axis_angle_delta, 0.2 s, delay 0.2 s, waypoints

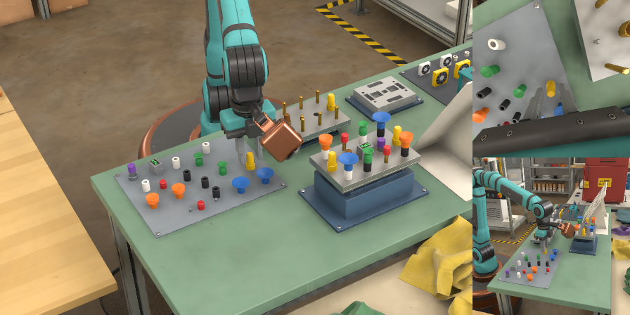R 701 5 35, 0 0 -100, -24 97 0, 30. Camera 2078 -114 1068, -80 5 -60, 11 99 -6

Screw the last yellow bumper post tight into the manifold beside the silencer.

position: -0.1 -0.1 -0.6; rotation: 0.12 0.03 -0.99 0.2
